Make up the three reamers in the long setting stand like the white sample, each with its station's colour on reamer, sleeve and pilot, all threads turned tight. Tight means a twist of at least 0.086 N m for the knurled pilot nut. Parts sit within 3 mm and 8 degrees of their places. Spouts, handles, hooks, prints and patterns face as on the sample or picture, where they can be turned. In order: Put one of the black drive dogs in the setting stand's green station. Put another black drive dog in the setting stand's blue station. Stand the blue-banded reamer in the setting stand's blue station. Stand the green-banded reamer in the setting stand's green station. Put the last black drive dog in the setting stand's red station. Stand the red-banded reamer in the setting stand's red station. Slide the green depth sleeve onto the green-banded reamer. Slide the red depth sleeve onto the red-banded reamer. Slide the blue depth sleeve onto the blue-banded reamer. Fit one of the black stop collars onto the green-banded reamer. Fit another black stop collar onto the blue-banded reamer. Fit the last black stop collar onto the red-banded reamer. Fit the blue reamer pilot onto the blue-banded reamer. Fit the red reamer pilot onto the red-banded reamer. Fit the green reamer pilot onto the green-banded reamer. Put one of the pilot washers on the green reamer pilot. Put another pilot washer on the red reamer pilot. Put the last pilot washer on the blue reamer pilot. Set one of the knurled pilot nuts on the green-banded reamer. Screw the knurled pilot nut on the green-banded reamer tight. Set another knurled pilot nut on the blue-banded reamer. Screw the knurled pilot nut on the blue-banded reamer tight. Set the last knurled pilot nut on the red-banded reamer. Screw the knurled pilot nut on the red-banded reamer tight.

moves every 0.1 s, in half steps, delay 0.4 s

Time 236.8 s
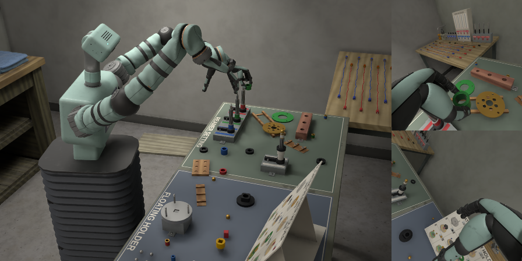C529 R514645577500600500600500491080t513490603i518589604m503590605e437650571 L550707724534587463427500432014t512479605i512442605m505463552e457658765

L484504508500510500500
L494498500
hold
hold
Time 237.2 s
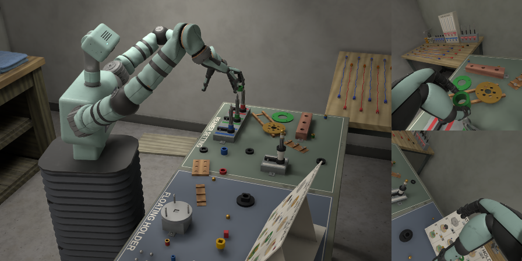C529 R513645578500600500600500491080t513490603i518589604m503590605e437650571 L541711730527587457415500448014t512479605i512442605m505463552e448661778

L496502499
L495506497
L497508495
L497510495
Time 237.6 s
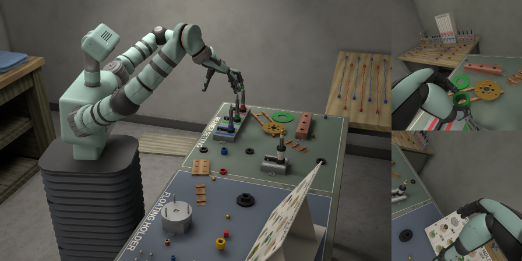C529 R514645577500600500600500491080t513490603i518589604m503590605e437650571 L540711729526587457414500449014t512479605i512442605m505463552e447662779

L498512499
L496516501
L496518499
L498520499
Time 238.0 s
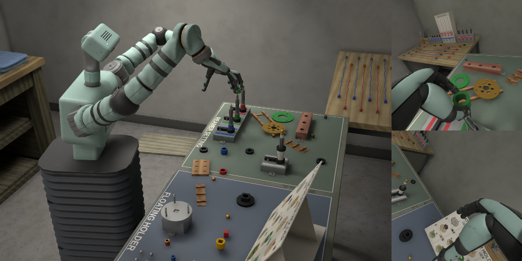C529 R513645578500600500600500491080t513490603i518589604m503590605e437650571 L540714729526586457414500449014t512479605i512442605m505463552e448662779

L498522501
L496522501
L496518501
L498516501
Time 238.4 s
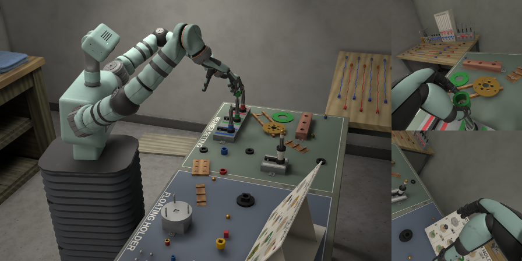C529 R514645578500600500600500491080t513490603i518589604m503590605e437650571 L540718728526587457414500449014t512479605i512442605m505463552e449664779

L498522499e510504491
L498532499
L498540501
L498544501
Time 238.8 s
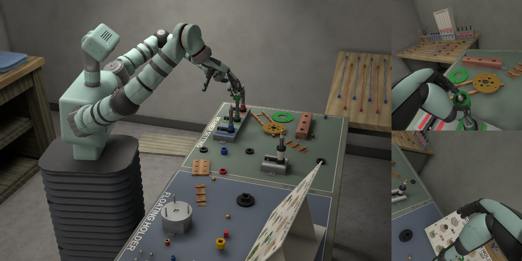C529 R514645578500600500600500491080t513490603i518589604m503590605e437650571 L540723729526587457414500449014t512479605i512442605m505463552e450666779

L498544501
L498544501
L496532501
L496520499
